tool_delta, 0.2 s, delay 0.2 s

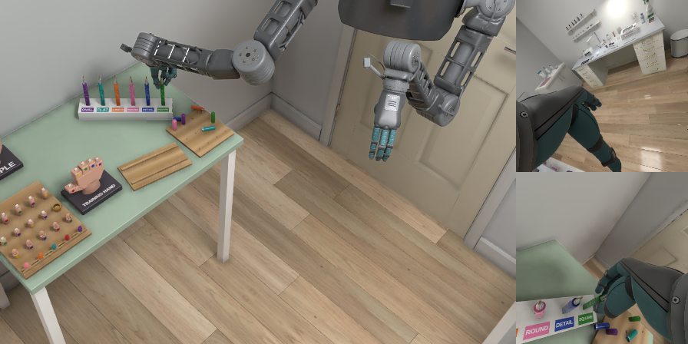R -218 1408 1568, -6 99 -9, 51 11 85, 15, tips 15 32 125, 24 62 125, 7 62 125, -10 41 66. L 391 1164 1124, 0 100 0, 19 0 98, 96, tips 15 12 123, 21 -106 124, 4 -106 125, -13 -107 122. Base. Camera 2301, 5 76 65, 100 -7 0

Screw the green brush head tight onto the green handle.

R499500501500493429499t500500500i500499500m500500500r500500500 L500500500
